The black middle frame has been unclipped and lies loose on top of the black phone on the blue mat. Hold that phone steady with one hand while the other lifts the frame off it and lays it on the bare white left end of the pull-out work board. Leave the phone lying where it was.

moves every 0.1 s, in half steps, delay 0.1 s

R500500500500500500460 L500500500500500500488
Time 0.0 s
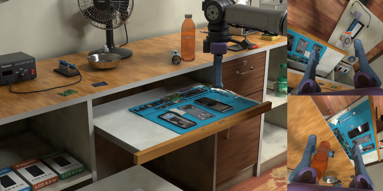C520 R569604711500600500490500401100e630561761 L552613572500600500490500401100e614561520

R500500490497498500460 L503500518501504502500
R496502475493494498460 L508500547503510508500
R494502459488490497460 L512500572506516511500
R493502450485488496460 L515500586507520512500
R495504446485486496460 L518500597508522514500
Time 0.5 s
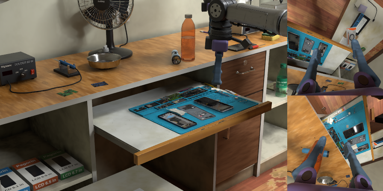C520 R568604705502600493495493400042e629562759 L554613583494600503481502402088e612562522

R493504445485486496470 L518500600509522516500
R492504443484486495500 L516500598509522516500
R492504443484486495500 L518500597508522514500
R495504444482486496500 L519500598508524514500
R495502444482486496500 L518498600509524516500
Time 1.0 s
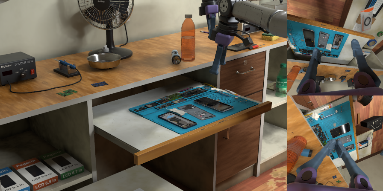C520 R566606689509597479508478403000e623565752 L559613611482598513460505409088e606565531

R493502445485486496500 L518498600511522514500
R492504443485488496500 L518500597510522513500
R495512446482488496500 L518500597508522514500
R495524451482486496500 L516500598509522516500
R495536461485486496500 L517506595509524516500
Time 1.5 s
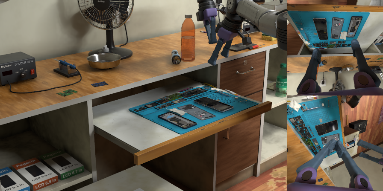C520 R565608674516592465519463409000e618568743 L564613638473593526440505420088e600568545

R496544468488488497500 L515518589510526517500
R498544477489492498500 L515526579510526517500
R498538484492494499500 L514530565509524516500
R498526491494496499500 L509524541507516512500
L502512516
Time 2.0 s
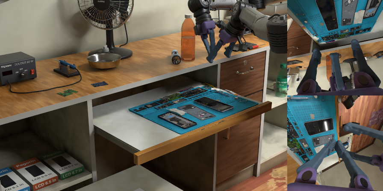C520 R564619667522588458526453416000e617575737 L568619660467586540423501436088e597573558

hold
hold
R500500500
R500504500 L499504498
R500514500e500512500 L500512500e500512500
R500528500e500528500 L500526500e500526500
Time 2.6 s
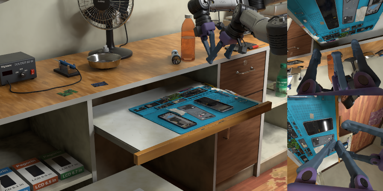C520 R564619667522588457526452416000e617576736 L568620661466585541423500437088e598574559

R500538500e500538500 L500540500e500538500
R500546500e500542500 L500548500e502544499
R500550500e502544499 L500550500e502544499
R500542500e500540500 L500540500e500540500
R500536500e500538500 L500536500e500538500
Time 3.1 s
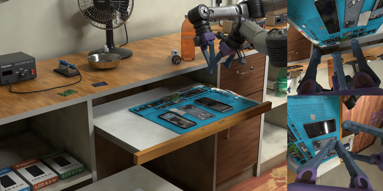C520 R564631667522588457526452416000e617586736 L568631661466585541423500437088e598584559

R500538500e500538500 L500538500e500538500
R500538500e500538500 L500538500e500538500
R500536500e500538500 L500538500e500538500
R500534500e500536500 L500534500e500536500
R500536500e500534500 L500534500e500536500
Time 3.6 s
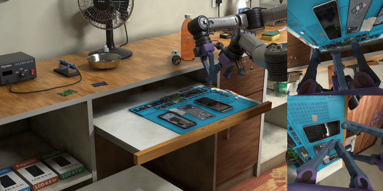C520 R564641666522588457526452416000e617597736 L568641661466585541423500437088e598595559

R500536500e500534500 L500536500e500536500
R500534500e500536500 L500536500e500534500
R500534500e500536500 L500534500e499534498
R500536500e500536500 L500534500e499536498
R500534500e498536501 L500534500e500536500
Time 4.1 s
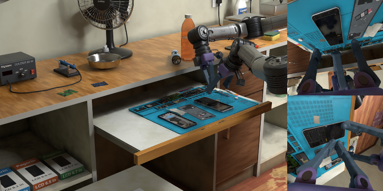C520 R564651666522588457526452416000e617607736 L568651661467585541423500437088e598605559

R500524500e498532501 L500526500e497532500
R500512500 L500512500e499518498
L500502500
R500500500
hold
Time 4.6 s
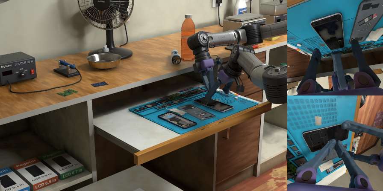C520 R564656666522588457526452416000e617613736 L568656661466585541423500437088e598611559

hold
R514510479493504490500 L501518502
R531520459487508482500 L502534503
R540526447485510476500 L502540503
R539526445485512476500 L501536502500502500500
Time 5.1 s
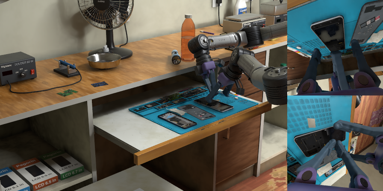C520 R567659662527584452520447418000e618616735 L568660661467585541423500437088e598613559

R529530458490510483500 L500530500
R519532476493504490500 L500526500
R509528488 L500518500
R504522495 L500514500
R500514497
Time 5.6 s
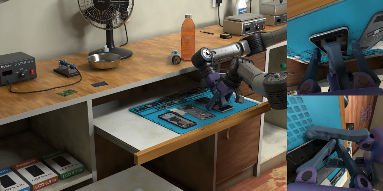C520 R574666653534575443507438422000e620624732 L568668661467585541422500437088e599616559

hold
hold
R500510497 L500502500
R502506499 L501496502499500498490
L501494502500500500490
L500496500500500500482
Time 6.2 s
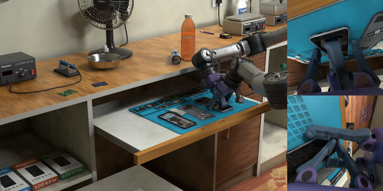C520 R574666653534575443507438422000e620624732 L568667661467585541422500438086e599616560

hold
hold
hold
hold
L501500502500500500497
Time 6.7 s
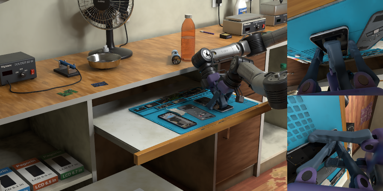C520 R574666653534575443507438422000e620624732 L568667661467585541422500437073e599616559

hold
hold
L506500495
L513498488
L516500481
R502504499 L517502480
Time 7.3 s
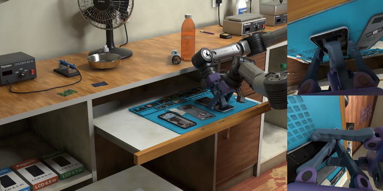C520 R574666653534575443507438422000e620624732 L569667660467585541422500437072e599616558

R500496500507496510500 L511504484
R496486505514492519500 L505502494
R488482517515488524500 L503502498
R479484531517488525500 L505502496
R468490544517488525500
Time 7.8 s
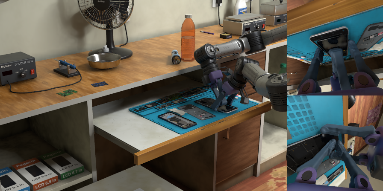C520 R573664654527583451519446418000e619620733 L572667657467585541422500437072e600616555

R460496553517488525500
R456500558519488526500
R456502561519488526500
R458502557517488525500
R461504552517488525500
